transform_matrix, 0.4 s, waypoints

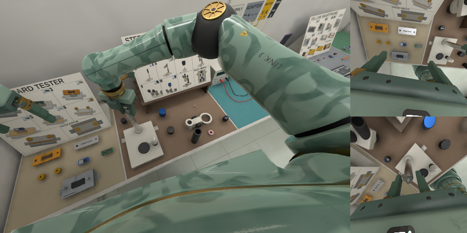R 452 95 195, 0 0 -100, -47 -88 0, 37. L 404 346 308, 2 0 -100, 1 -100 0, 110. Base. Camera 133 -19 605, 50 -15 -85, -28 -96 0
right matrix: 0.882 -0.470 -0.002 0.452 -0.470 -0.882 0.004 0.095 -0.004 -0.002 -1.000 0.195; gripper: 0.037
left matrix: 1.000 0.008 0.017 0.404 0.008 -1.000 0.001 0.346 0.017 -0.001 -1.000 0.308; gripper: 0.110
base: 0.000 0.000 0.000

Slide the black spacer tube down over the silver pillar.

right matrix: 0.889 -0.457 -0.001 0.429 -0.457 -0.889 -0.004 0.048 0.001 0.004 -1.000 0.257; gripper: 0.054
left matrix: 1.000 0.008 0.017 0.404 0.008 -1.000 0.001 0.346 0.017 -0.001 -1.000 0.309
